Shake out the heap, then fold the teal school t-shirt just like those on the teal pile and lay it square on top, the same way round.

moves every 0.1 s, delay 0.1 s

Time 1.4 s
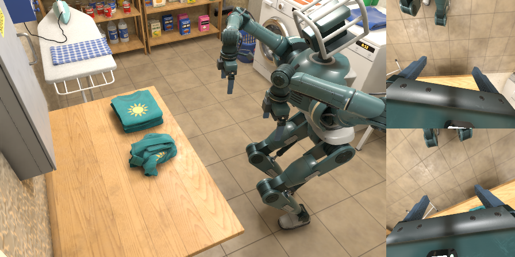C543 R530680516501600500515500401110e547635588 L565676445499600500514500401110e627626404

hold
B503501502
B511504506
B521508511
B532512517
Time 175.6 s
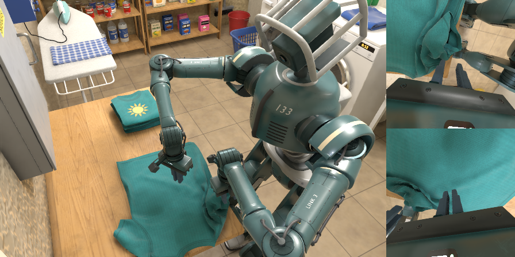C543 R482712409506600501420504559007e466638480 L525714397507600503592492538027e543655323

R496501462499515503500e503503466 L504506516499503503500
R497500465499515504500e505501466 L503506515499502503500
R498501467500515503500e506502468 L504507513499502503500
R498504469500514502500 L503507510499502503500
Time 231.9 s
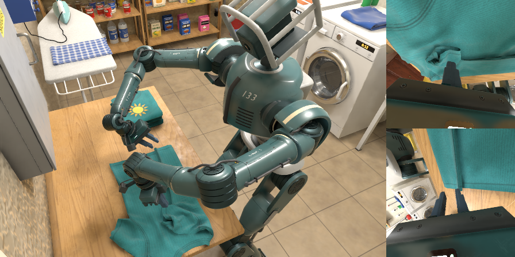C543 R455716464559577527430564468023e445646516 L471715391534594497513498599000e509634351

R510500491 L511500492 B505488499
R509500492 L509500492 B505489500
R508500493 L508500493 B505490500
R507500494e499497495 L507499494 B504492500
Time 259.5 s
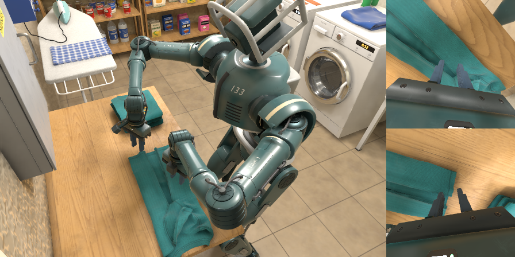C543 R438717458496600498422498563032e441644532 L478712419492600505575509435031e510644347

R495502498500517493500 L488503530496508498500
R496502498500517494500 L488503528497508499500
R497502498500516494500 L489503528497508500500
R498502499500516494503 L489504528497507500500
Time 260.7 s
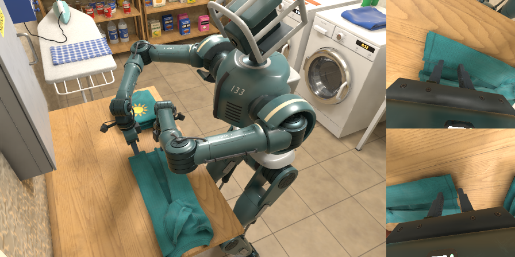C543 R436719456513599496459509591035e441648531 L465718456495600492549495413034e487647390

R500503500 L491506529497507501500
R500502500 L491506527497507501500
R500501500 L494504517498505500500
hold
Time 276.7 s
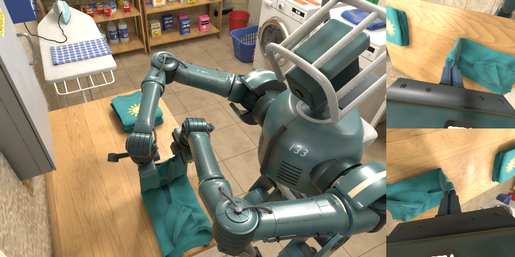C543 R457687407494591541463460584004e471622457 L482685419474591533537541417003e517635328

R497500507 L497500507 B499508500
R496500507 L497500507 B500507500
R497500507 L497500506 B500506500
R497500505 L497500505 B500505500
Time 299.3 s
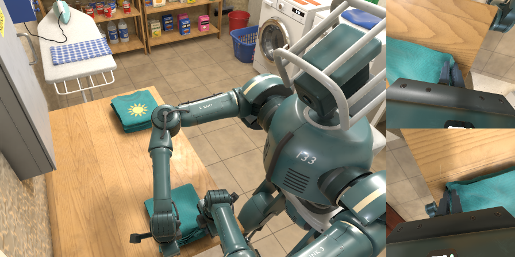C543 R475728359498598518460482590007e474645418 L505725374488598514541518410007e529649297

hold
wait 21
R499495501498500499500 L500495501499500499500
R500489501497500499500 L500489501497500498500
R500485502497500499500 L500486502497500498500
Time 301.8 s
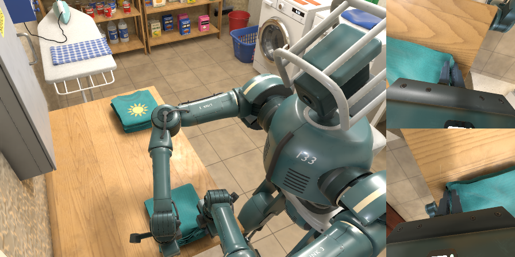C543 R475726359499599517460484590007e474644420 L505724374489599513541516410007e529647298

R501485501497500499500 L500485501497500499500
R500485501497500499500 L501485501497500499500
R500485501497500499500 L501485501497500499500
R500485502497500498500e498489509 L500485502497500498500e498494502
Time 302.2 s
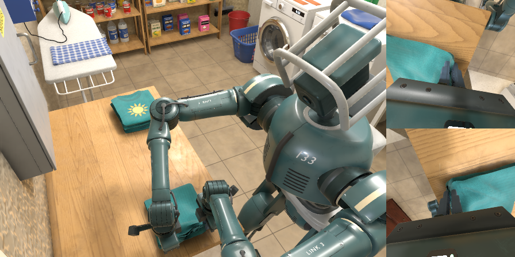C543 R475720359500599512459489591006e473641425 L506717375491599508541511409007e527643300

R501485501497500498500 L500485501497500498500e496489506
R501485501497500499500 L500486501497500499500
R501485501497500499500 L500485501497500499500
R500485501497500498500 L500485501497500498500
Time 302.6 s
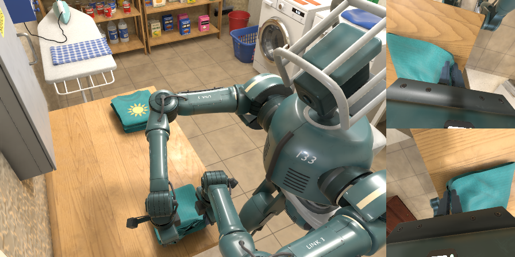C543 R476714360502600508459494591006e472637428 L506711375493600504541506409007e526638302

R500485501497500498500 L500485501497500498500
R501485501497500499500 L501485501497500499500
R501486501497500499500 L501486501497500499500
R500491501 L500492501
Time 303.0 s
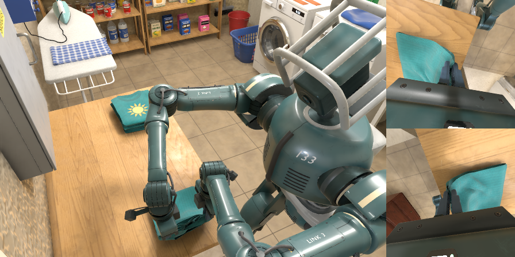C543 R476708360504600504459498591006e472635431 L506705376495600500541502409007e525635304

hold
L500500500
hold
hold
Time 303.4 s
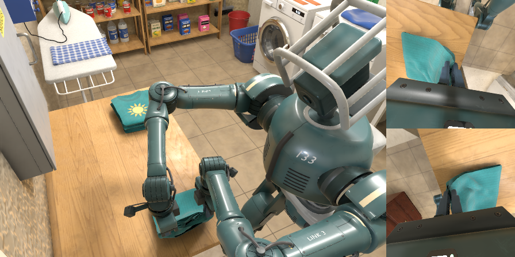C543 R476706361505600502459500591006e472634433 L506703376495600498541500409007e525634305

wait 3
R501492501498499499500 L500492501498500499500
R502484502496499498500 L501484502496500498500
R502480503495500498500 L502480503495500498500
R502481503496500498500 L503480503496500498500
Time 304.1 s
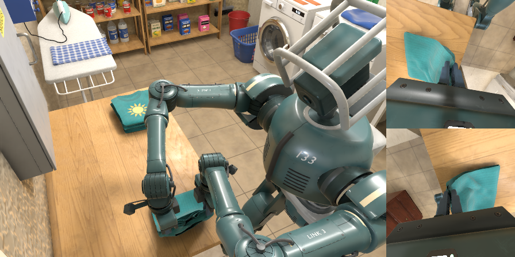C543 R476702361507600499459504591006e471632437 L506699377497600495541496409007e524630307

R502480503496500498500 L502480502496500498500
R502480503496500498500 L502480502495500498500
R502480503496500498500 L502480503495500498500
R502480503496500498500 L501480503496500498500
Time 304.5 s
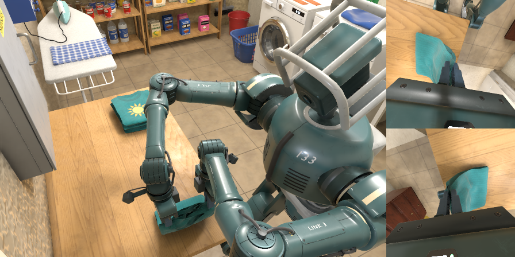C543 R477694362509599493459510591006e472630441 L507692377500599489541490409007e524626310

R503481502495500498500 L502481502496500498500
R503481502495500498500 L502481502496500498500
R502481503496500498500 L502480503495500498500
R502480503496500498500 L502480502495500498500
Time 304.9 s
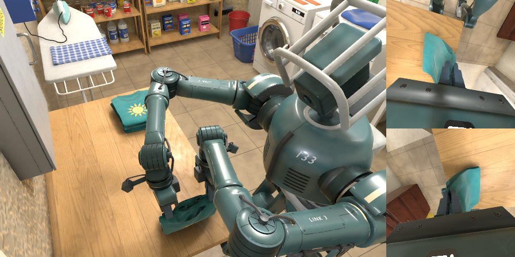C543 R478685363512598486459518590006e472628447 L509682379503598482541483410007e523620316

R502480503496500498500 L502481502496500498500
R502481502496500498500 L502481502496500498500
R502481502496500498500 L502480503495500498500e503485511
R503480503496500498500 L501480503495500499500e505479513
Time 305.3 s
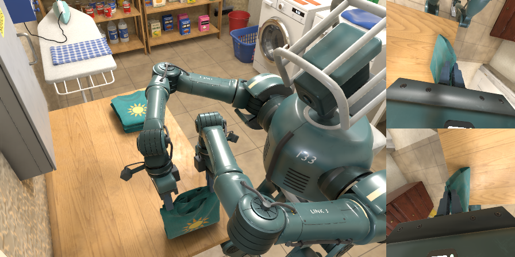C543 R479677364515597481460524589006e473626450 L509675379505597477540476411007e524617319

R502480503496500498500 L502480502496500499500e507477512
R502480503495500498500 L502480502496500498500e506481511
R502481503495500498500 L502480502496500498500e507480513
R502480503496500498500 L501480503495500498500e509477514
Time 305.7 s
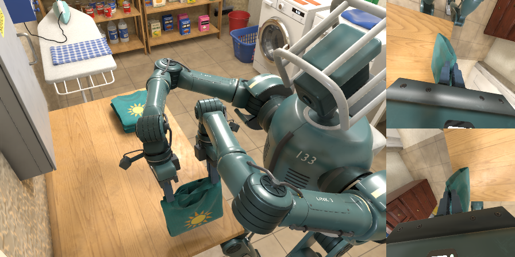C543 R480669365518595475461530587006e474625454 L510666381508595470539470413007e526609324

R503480503496500498500 L502480502495500498500e511476515
R502481502496500499500 L502481502496500498500e511479514
R501489501498500499495 L501488502e508487509
hold
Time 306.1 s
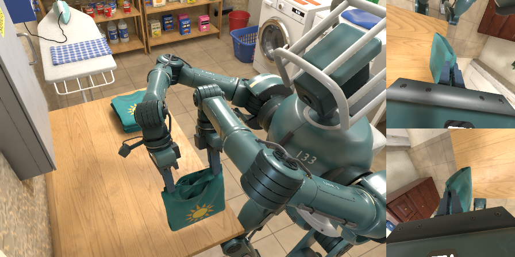C543 R481660367520593468462537585006e475623458 L511657382511593464538463415007e531598331

hold
R500500500
R501500500499500500500
hold
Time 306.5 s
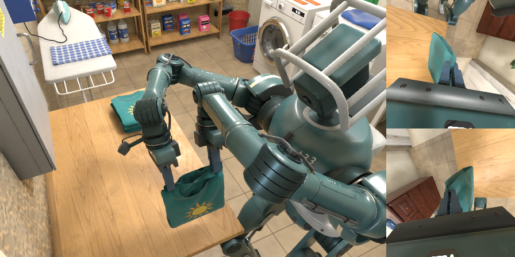C543 R481660367520593468462537585004e475623458 L511657382511593464538463415007e531598331

R500500500
hold
hold
hold
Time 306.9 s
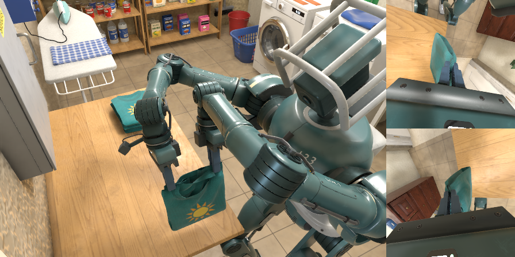C543 R481660366520592468462538584004e475623458 L511657382511593464538463415007e531598331

hold
L500500499
hold
R500500499 L500500499 B500499500
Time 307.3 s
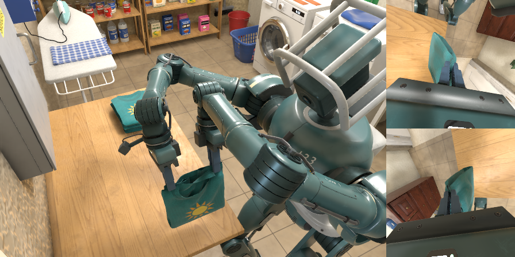C543 R481660367520592468462538584004e475623458 L511657382511593464538463415007e531598331

R501500498 L501500498 B500498500
R501500497 L502500497 B500497500
R502500496 L502500496 B500496500
R502500495 L502499495 B500495500
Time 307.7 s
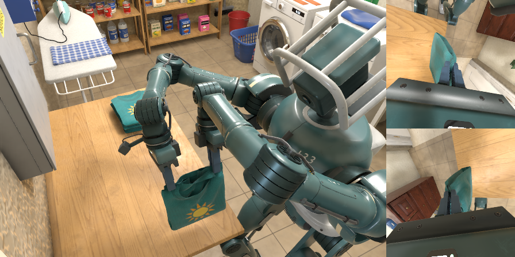C543 R481660366520592468462538584004e474623458 L511657382511593464538463415007e531598330

R502500494 L502499495 B500494500
R503500494 L503500494 B500493500
R503500493 L503500493 B500492500
R503500492 L503500493 B500492500
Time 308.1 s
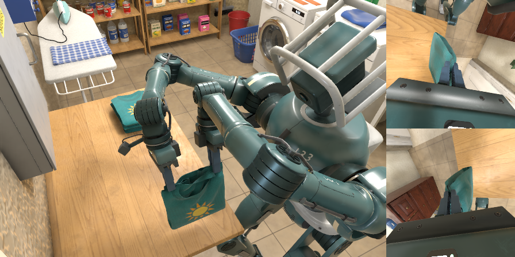C543 R481660366520592468462538585004e473623458 L511657381511593464538463415007e530597330

R504500491 L504500492 B500491500
R504500491 L504500491 B500490500
R504499491e500494491 L504500490 B500489500
R504499490 L505500490 B500489500
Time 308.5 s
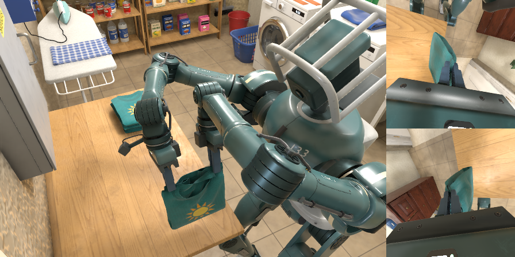C543 R481660366520593468462538585004e471622458 L511657382510593464538463415007e529597330

R505500489 L505500489 B500488500
R506501488 L505500488 B500488500
R505500488 L506500488 B500487500
R506500487 L506500488 B500486500
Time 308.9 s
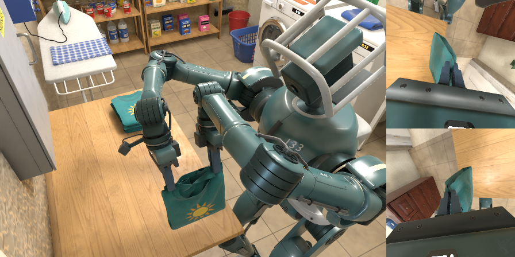C543 R481660366520593468462538585004e468620458 L511657381510593464538463415007e529597330

R506500486 L506499487 B499485500
R506500486 L506500486 B499485500
R506499486 L507500486e507497487 B500485500
R507500485 L507500485e508497487 B500485500
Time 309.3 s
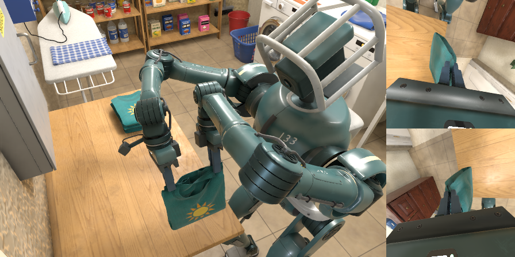C543 R481660366520593468462538585004e466620458 L511657381510593464538463415007e529596330

R506500485 L506499485499500499500e508498487 B500484500
R507500485 L507499485 B500483500
R507499485 L507500485 B500483500
R507500484 L507500484500500500500 B500483500
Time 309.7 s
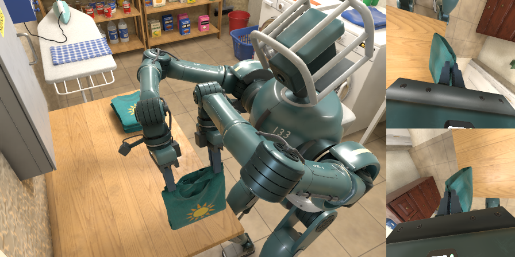C543 R481660366520593468462538585004e463619458 L511657381511592463538462416007e529596330

R507500483 L507500484 B500483500
R507500484 L507500484 B500482500
R507500484 L507500484 B500482500
R507500484 L508500484 B500482500
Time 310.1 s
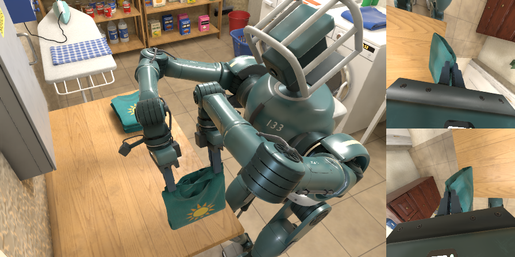C543 R481660366520593468462537585004e462618458 L511657381511593464538462416007e530597330

R507500483 L508500484 B500482500
R507499483 L507500484e512499485 B500482500
R507499484 L507499484 B500483500
R508500484 L507499484 B499483500
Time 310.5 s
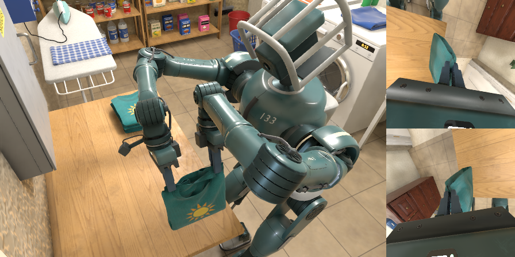C543 R481660366520593468462537585004e461618458 L511657381511593464538462416007e531597331

R508500483 L507500483 B499483500
R507500484 L507500484 B500482500
R506500485 L507500485 B500483500
R506500485 L507500485 B500483500
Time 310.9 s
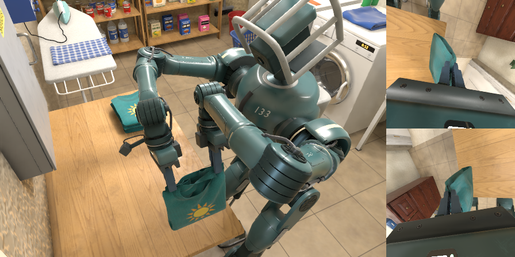C543 R481660366520593468462537585004e460617458 L511657381511593464538462416007e534598331

R507500484 L507500485 B500484500
R508500485 L507500485 B500484500
R506500486 L506500486e514501488 B500484500
R506499486 L507500486 B500485500
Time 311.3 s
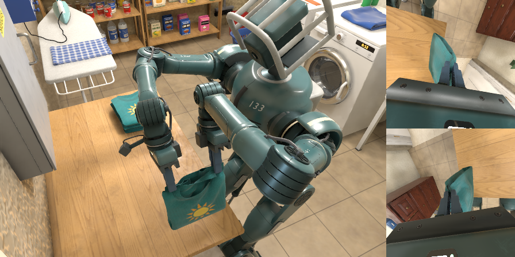C543 R481660366520593468462537585004e460617458 L511657381511593464538462416007e536600332

R506499487 L506499487 B500486500
R506500487 L506500487 B500486500
R506500487 L506500487 B500486500
R505500488 L505500489 B500487500
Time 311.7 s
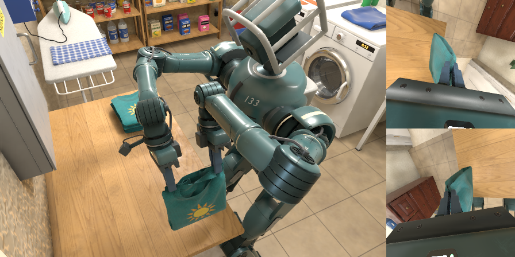C543 R481660366520593468462537585004e461617458 L512657381511592463538462416007e539602333

R505500489 L505500489 B500488500
R505500489 L505500489 B500488500
R505500490500500499500 L504500490 B500489500
R504500491 L504500491 B500490500
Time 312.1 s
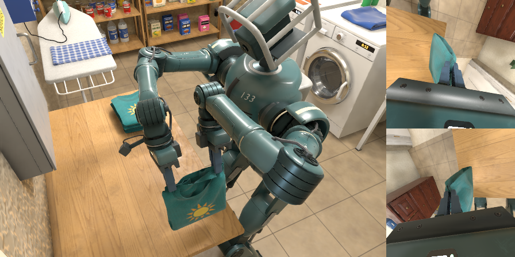C543 R481660366520593468462537585004e462618458 L512657381511592463539462416007e541604335

R503500491 L504500491 B500491500
R504500491 L504500492 B500491500
R504500493 L503499493 B500492500
R503500494 L503499494 B500493500
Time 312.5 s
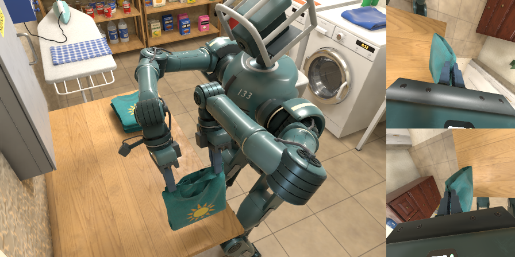C543 R481660366521593468462538585004e463618458 L512657381511592463539462416007e543606336

R502500494 L503500494 B500494500
R502500494 L502500495 B499495500
R502500496 L501500496e506499498 B499495500
R501499497 L502500497 B500496500
